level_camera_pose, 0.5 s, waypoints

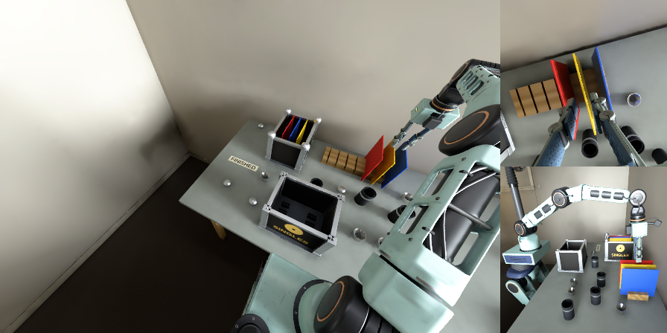R 619 481 496, 5 99 9, 89 0 -46, 25. Base. Head 28 52. Camera 698, 0 79 62, 100 0 0
R655620374505599509589500454025 B500500500 E500500

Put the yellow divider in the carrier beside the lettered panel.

R656633375505599509589500454025
